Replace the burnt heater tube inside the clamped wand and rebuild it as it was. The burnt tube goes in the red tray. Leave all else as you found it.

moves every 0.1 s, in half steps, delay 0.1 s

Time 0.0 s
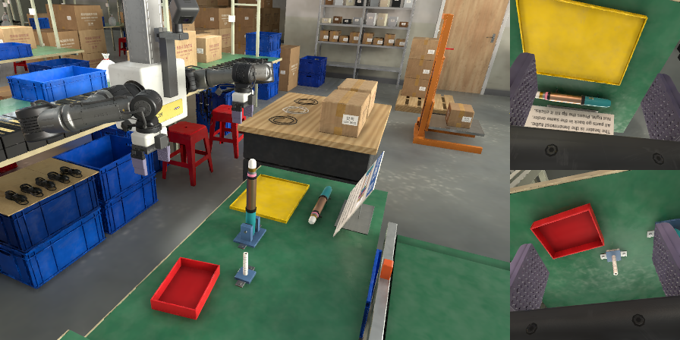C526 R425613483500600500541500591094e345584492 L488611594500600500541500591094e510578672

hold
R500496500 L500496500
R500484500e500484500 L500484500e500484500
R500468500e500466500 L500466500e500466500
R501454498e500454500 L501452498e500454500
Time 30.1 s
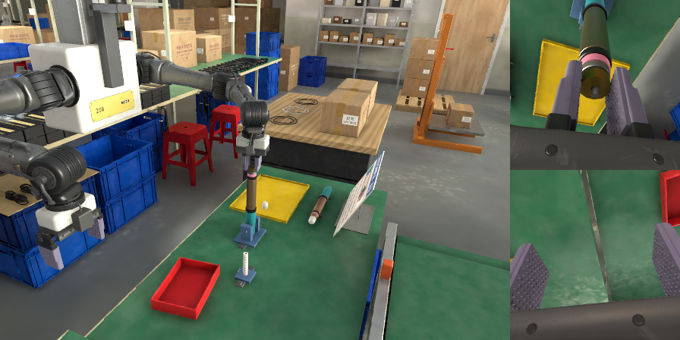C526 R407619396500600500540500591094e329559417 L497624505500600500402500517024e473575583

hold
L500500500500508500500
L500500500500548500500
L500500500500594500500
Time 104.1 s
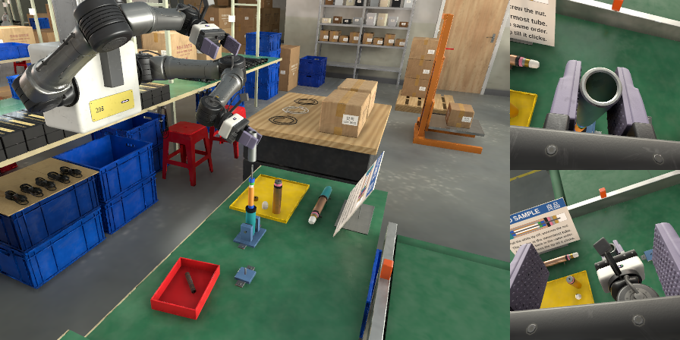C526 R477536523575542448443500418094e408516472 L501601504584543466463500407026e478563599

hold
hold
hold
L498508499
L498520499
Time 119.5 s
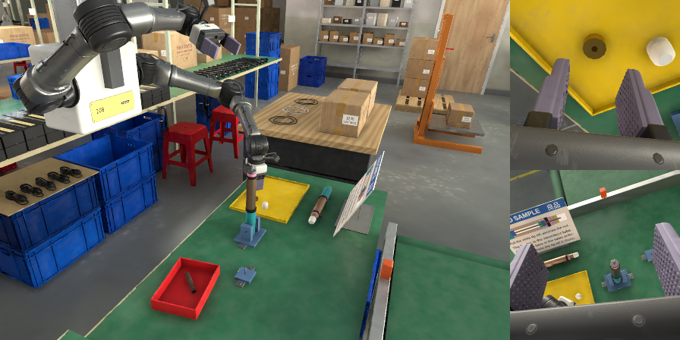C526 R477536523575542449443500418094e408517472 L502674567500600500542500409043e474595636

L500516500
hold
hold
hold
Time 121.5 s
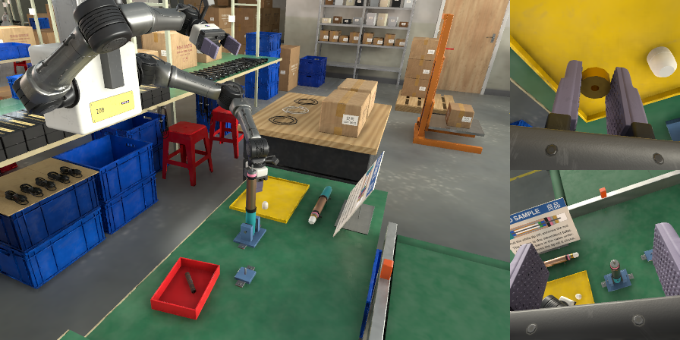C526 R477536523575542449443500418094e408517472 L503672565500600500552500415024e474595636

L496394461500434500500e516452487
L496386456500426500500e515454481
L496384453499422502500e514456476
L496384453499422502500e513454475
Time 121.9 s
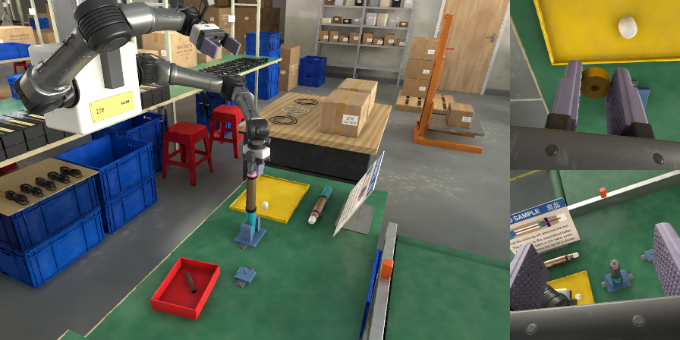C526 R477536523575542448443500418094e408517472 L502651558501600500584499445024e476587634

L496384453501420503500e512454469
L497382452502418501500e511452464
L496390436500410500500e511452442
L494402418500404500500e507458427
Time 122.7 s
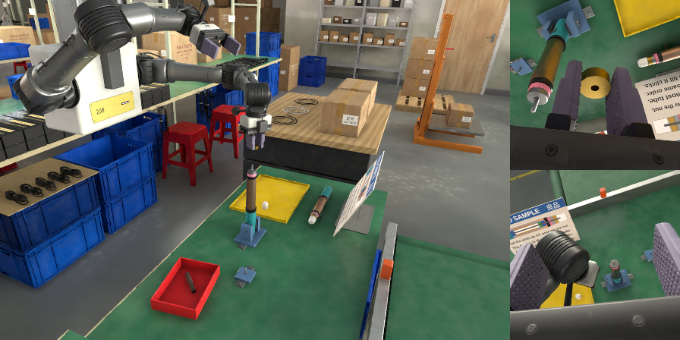C526 R477536523575542448443500418094e408517473 L499614525500600500576500565024e479570604

L492508409498442499500
L493508415500446500500
L495506433500456500500
L496504453498470499500
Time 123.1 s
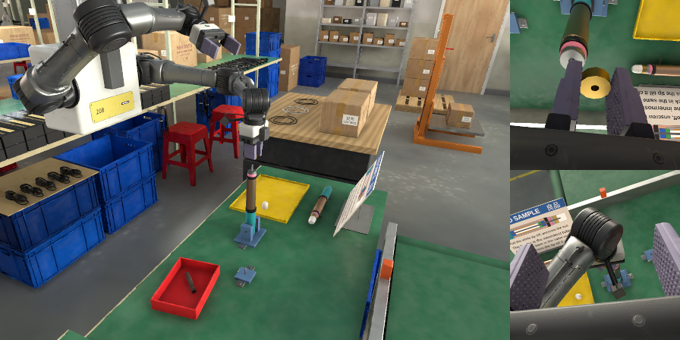C526 R477536523575542448443500418094e408517473 L498615510499600500549500587024e475571590

L499502480498486499500
L499502494
L500500500500500500500
L500500500
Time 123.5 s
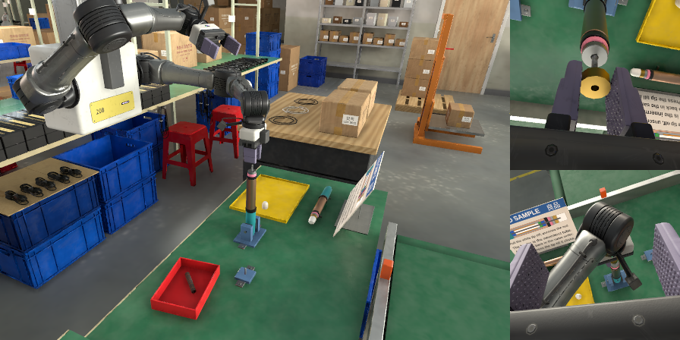C526 R477536523575542449443500418094e408517473 L497616505500600500540500592024e473572583

hold
L500508500
L500516500
L500520500
L500518500
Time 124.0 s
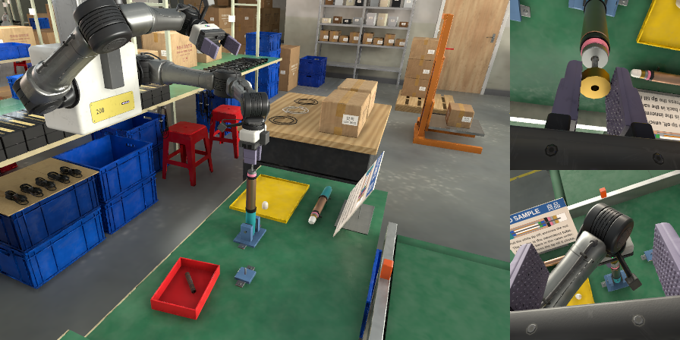C526 R477536523575542449443500418094e408517472 L498617505500600500540500592024e473573583

L500512500
hold
hold
hold
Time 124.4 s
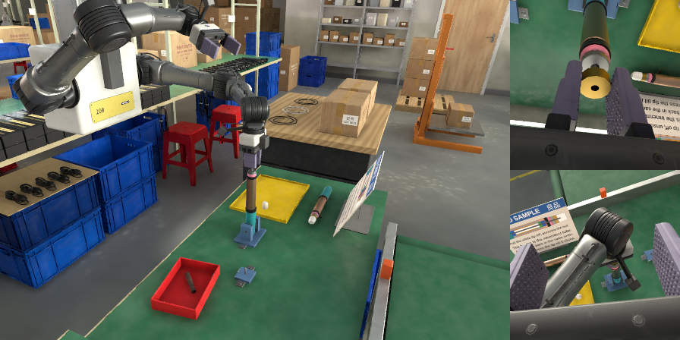C526 R477536523575542449443500418094e408517472 L498620505500600500540500592024e473574583

L500506500
L500512500
L500516500e499504497
L501516498500508500500e498500499
L503510499500546500500
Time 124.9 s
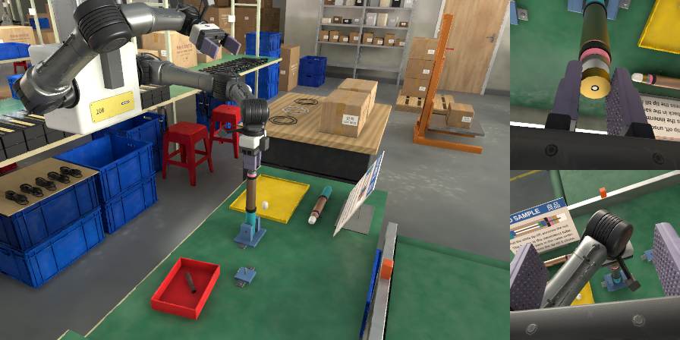C526 R477536523575542449443500418094e408517472 L497622505500600500540500592024e473575583

L502504501500590500500
L503504499500614500500
L503504499500618500500e500494500
L503504499498618499500
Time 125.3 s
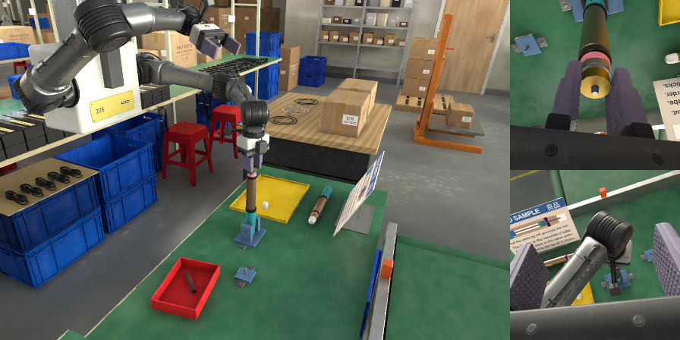C526 R477536523575542449443500418094e408517472 L497623505500600500581500559024e473575583

L502504501498618499500
L503504499500618500500
L503504499500618500500
L503504499498620499500e501496498
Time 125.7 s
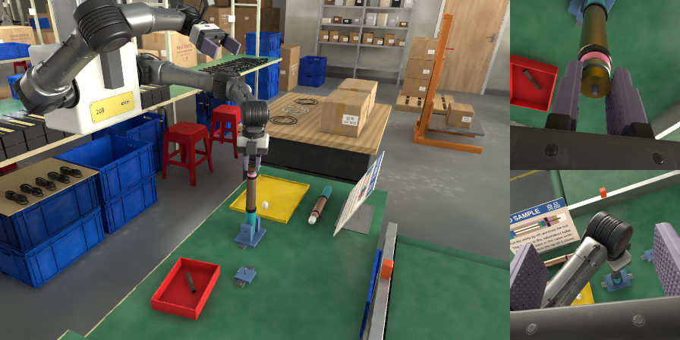C526 R477536523575542449443500418094e408517472 L497623505500600500598500478024e473574583

L503504499498620499500
L503504499499620497500
L503504499499618497500
L503504499500618500500e499496502
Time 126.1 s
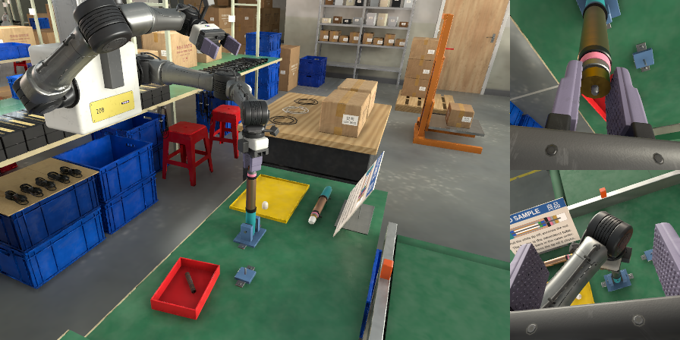C526 R477536523575542449443500418094e408517472 L497623505500600500548500412024e473574583

L503502499500620500500
L503502499498620499500
L503504499498620499500
L503504499498618499500e501498498
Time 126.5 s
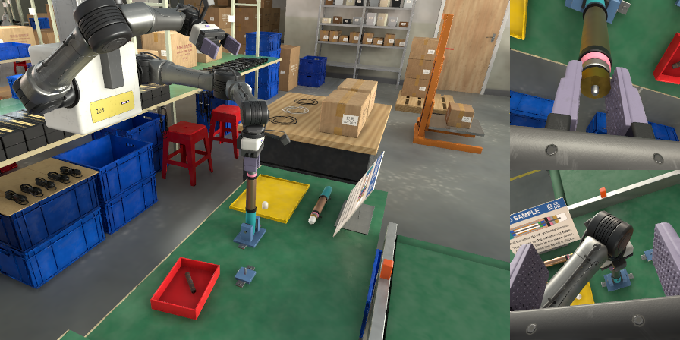C526 R477536523575542449443500418094e408517472 L497623505500600500465500406024e473573583

L503504499500610500510
L503504499500572500508
L503504499498530499500
hold
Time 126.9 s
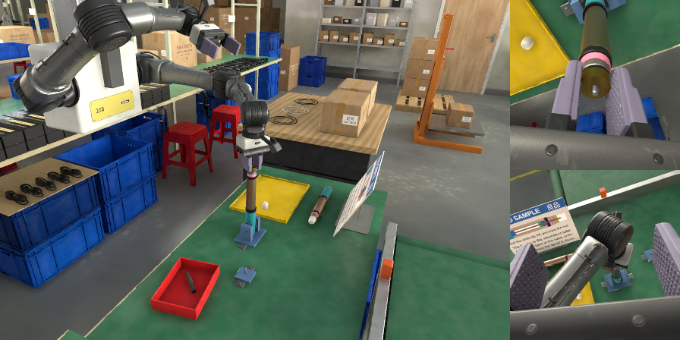C526 R477536523575542449443500418094e408517472 L497623505500600501412500452024e473573583

hold
L500498500
L500498500500492500500
L500498500500450500500
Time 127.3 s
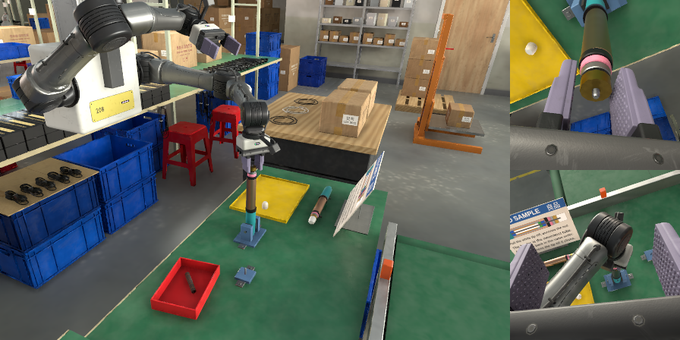C526 R477536523575542449443500418094e408517472 L498624505500600500411500455032e473573583

L500500500500406500500e500500500
L500500500500382500500
L500500500500378500500e500500500
L500500500500378500500
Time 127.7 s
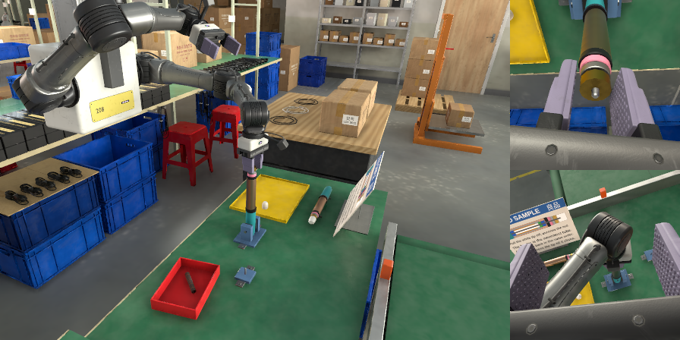C526 R477536523575542449443500418094e408517472 L498624505500600500448500414032e473574583

L500500500500378500500e500498500
L500500500499376502500
L500498500500376500500
L500500500500376500500e500498500
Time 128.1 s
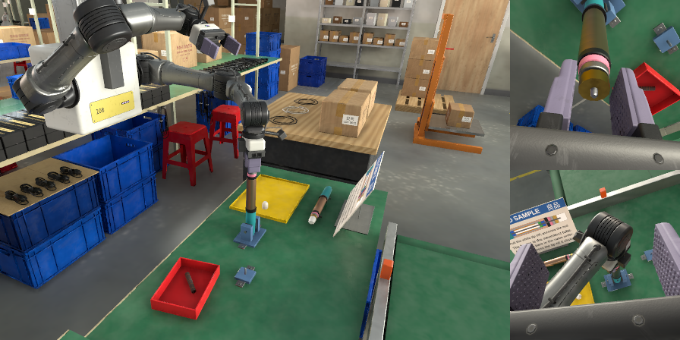C526 R477536523575542449443500418094e408517472 L498624505500600500533500406032e473574583

L498500499500376500500
L500500500500378500500
L500500500500376500500
L500500500499376502500e500502500
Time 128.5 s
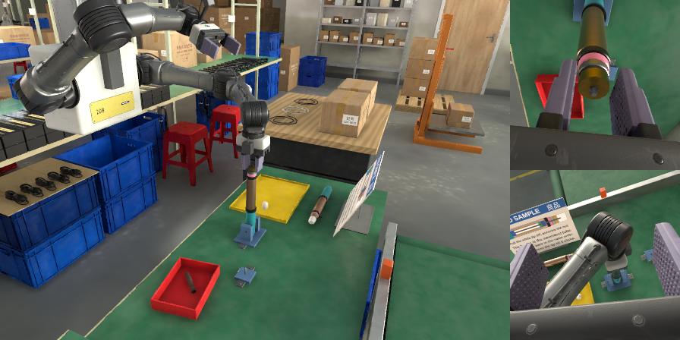C526 R477536523575542449443500418094e408517472 L498624505500600500594500467032e473574583

L500500500499376502500
L502500501500378500500
L500502500500378500500e500504500
L498500499500378500500
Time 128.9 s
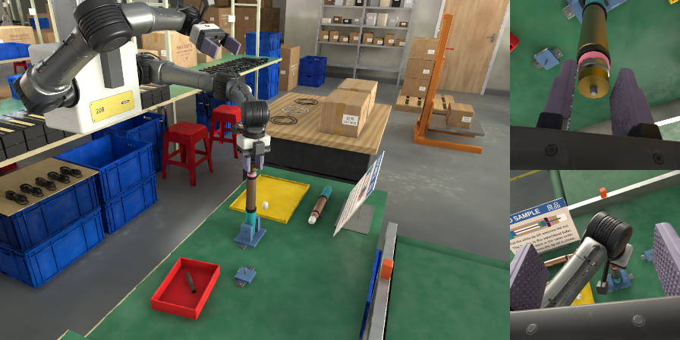C526 R477536523575542448443500418094e408517472 L498623505500600500585500552032e473575583

L500498500500378500500
L500500500500376500500e500500500
L499500502500376500500
L500500500500378500500
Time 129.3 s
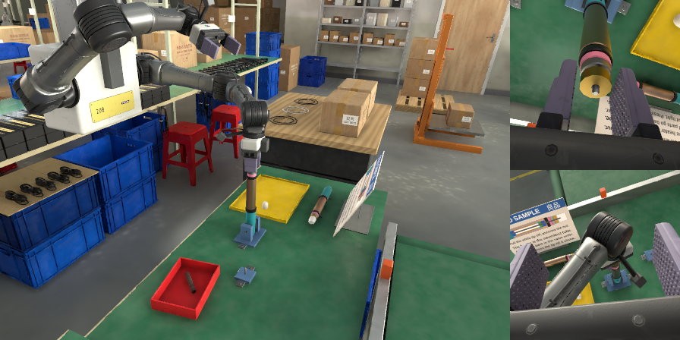C526 R477536523575542448443500418094e408517472 L498623505500600500513500599032e473576583

L500500500499378502500e500502500
L500500500500376500500
L500498500500376500500
L500500500500378500500
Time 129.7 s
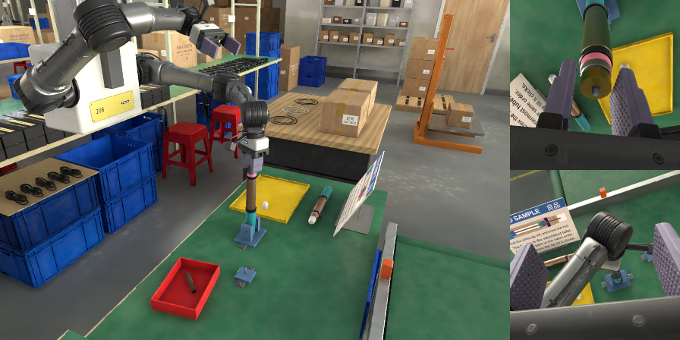C526 R477536523575542449443500418094e408517472 L498623505500600500432500573032e473576583

L500500500500386500482e500502500
L500500500500426500500
L500500500500470500500
hold
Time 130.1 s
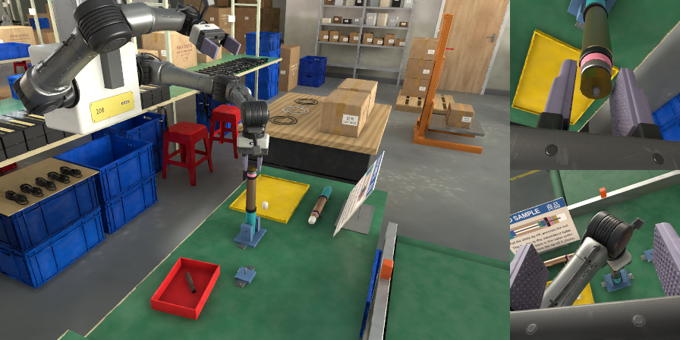C526 R477536523575542449443500418094e408517472 L498623505500600500400500505027e473577583

hold
hold
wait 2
L502500501500550500500
L502500501500598500500
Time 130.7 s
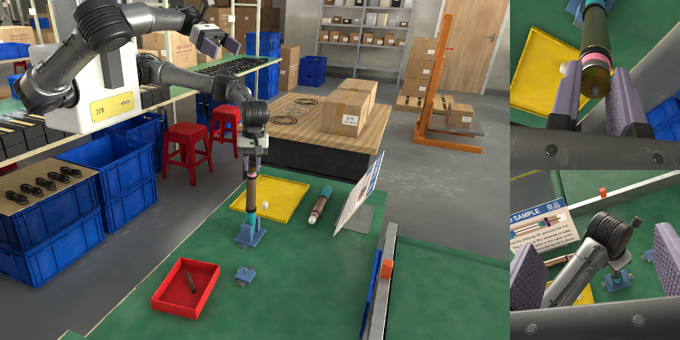C526 R477536523575542449443500418094e408517472 L497623505500600500400500504024e473577583

L502500501500620500500e501492498
L502500501500622500500
L502500501498624499500
L503500499500624500500
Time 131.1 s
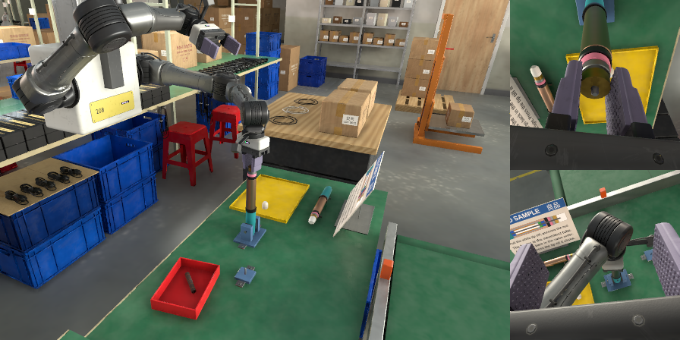C526 R477536523575542448443500418094e408517472 L497623505500600500432500573024e473576583

L503500499500624500500e499494502
L503500499498622499500
L503500499500622500500
L503500499498624499500e502492501
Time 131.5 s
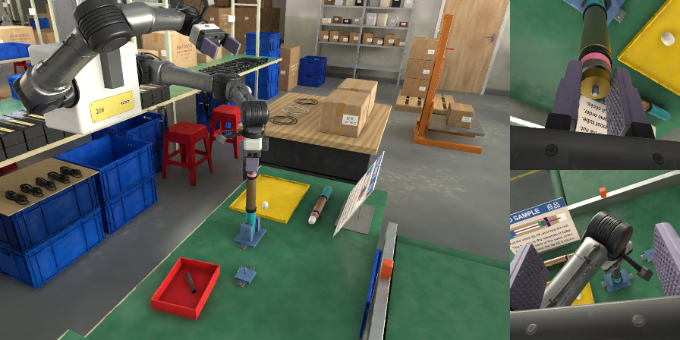C526 R477536523575542449443500418094e408517472 L497623505500600500514500599024e473575583

L503500499498624499500
L503500499498622499500
L503500499500622500500
L501500498500624500500e499494497
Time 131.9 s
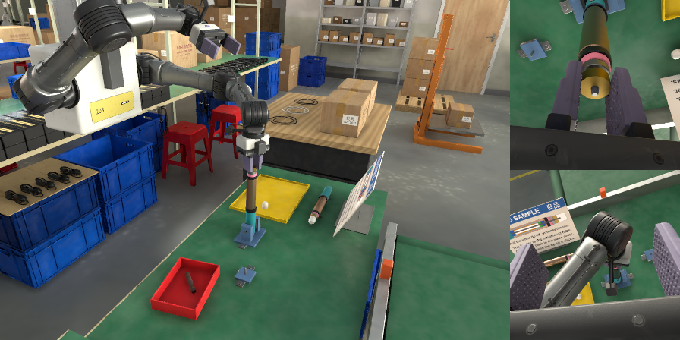C526 R477536523575542449443500418094e408517472 L497623505500600500585500552024e473575583

L501500498498624499500
L501500498498624499500
L501500498498622499500
L501500498500624500500e499494497
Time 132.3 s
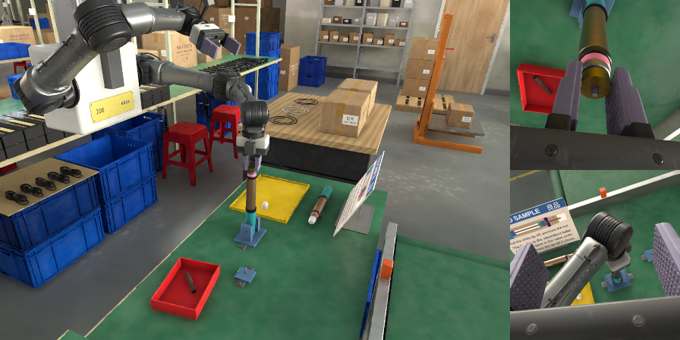C526 R477536523575542449443500418094e408517472 L497623505500600500594500466024e473574583

L501500498500624500500
L501500498498622499500
L500500500498622499500
L500500500500624500500e500496500
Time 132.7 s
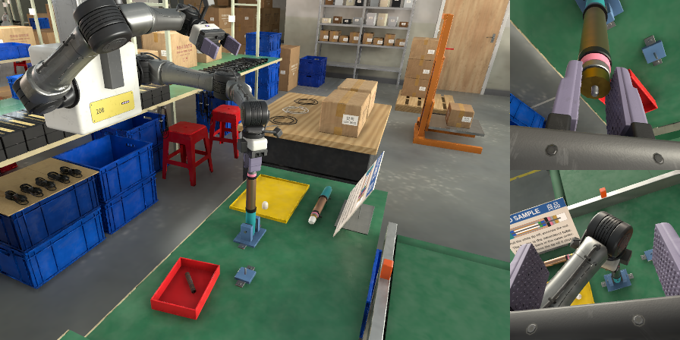C526 R477536523575542449443500418094e408517472 L497623505500600500534500406024e473574583

L500500500500624500500
L500500500498624499500
L500500500500622500500e500498500
L500500500500616500510
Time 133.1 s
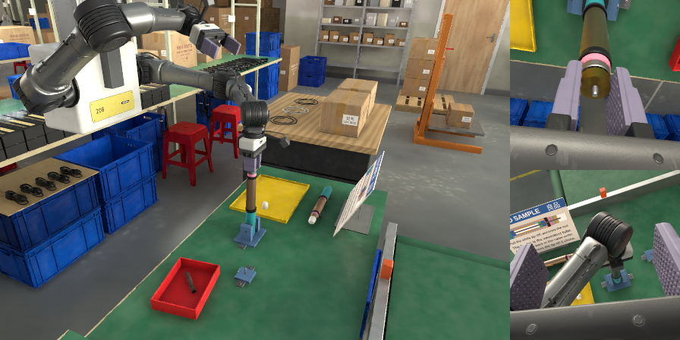C526 R477536523575542448443500418094e408517472 L497623505500600500448500415024e473574583

L500500500500574500508
L500500500500530500500
hold
L500500500500492500500
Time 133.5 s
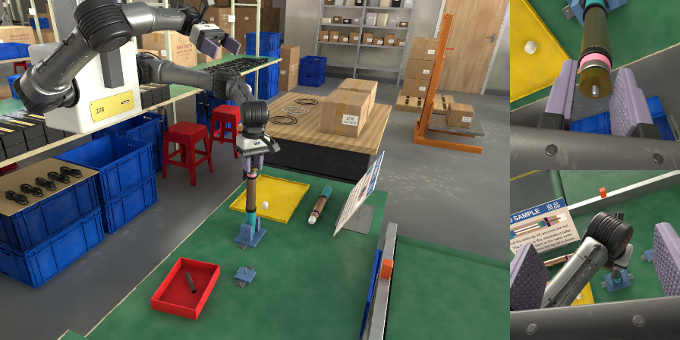C526 R477536523575542448443500418094e408517472 L498623505500600500411500455032e473574583

L500500500500450500500e501494498
L500500500500404500500
L500500500500382500500
L500500500500378500500
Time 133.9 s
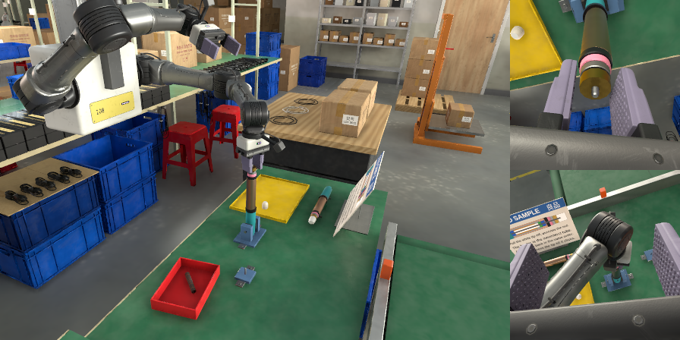C526 R477536523575542448443500418094e408517472 L498624505500600500431500428032e473573583

L500502500500376500500e500498500
L500500500500376500500
L500498500500376500500
L500500500500378500500
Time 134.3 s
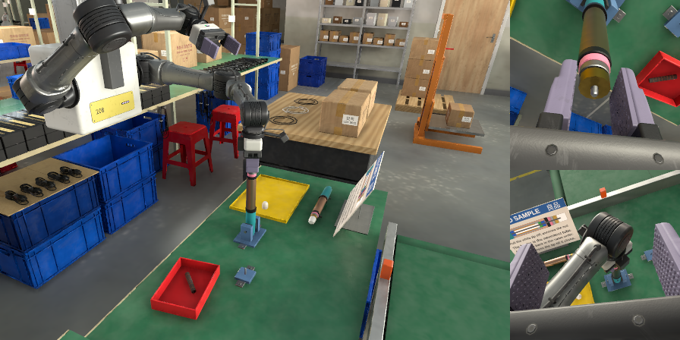C526 R477536523575542449443500418094e408517472 L497623505500600500512500401032e473573583

L500500500500378500500e500500500
L500500500500376500500
L500500500500376500500
L500502500500378500500e500502500
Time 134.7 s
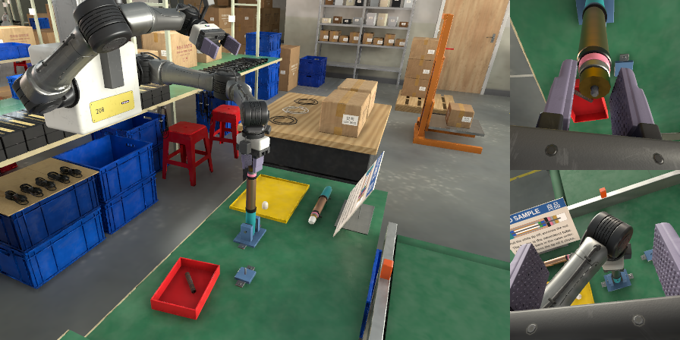C526 R477536523575542449443500418094e408517472 L498623505500600500585500447032e473574583

L500500500500378500500
L500498500500376500500
L500498500500376500500e500498500
L500502500500378500500
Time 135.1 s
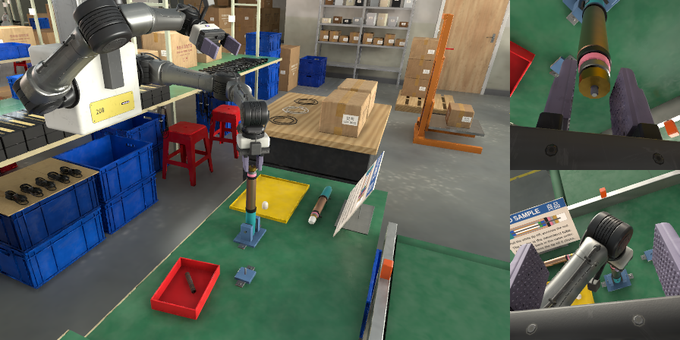C526 R477536523575542449443500418094e408517472 L498623505500600500591500543032e473575583

L500500500500378500500
L500500500500376500500
L500500500500376500500e499504502
L500502500500378500500
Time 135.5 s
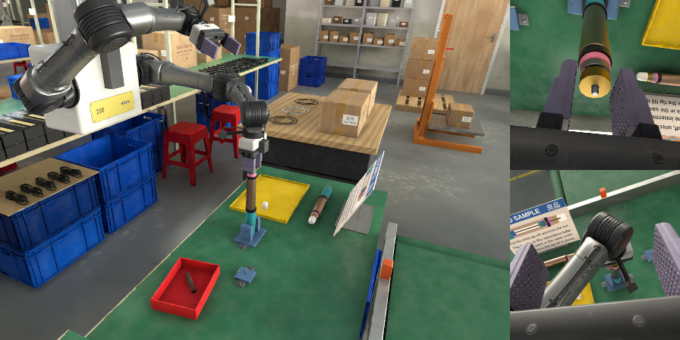C526 R477536523575542449443500418094e408517472 L498623505500600500535500594032e473575583

L500500500500378500500e500498500
L500500500500376500500
L500498500498376499500
L500500500498378499500
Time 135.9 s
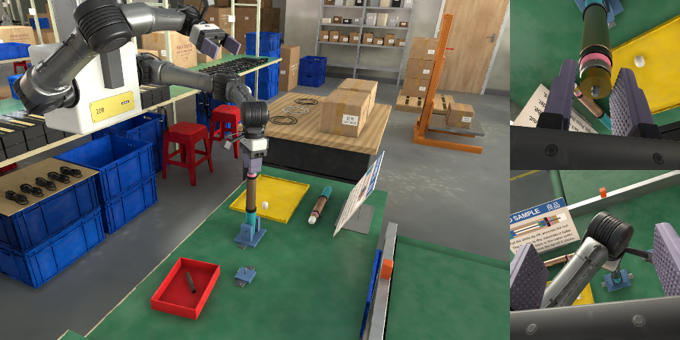C526 R477536523575542448443500418094e408517472 L498623505500600500449500586032e473576583

L500500500500378500500e499504502
L500500500499386502482
L500500500500426500500
L500502500500470500500
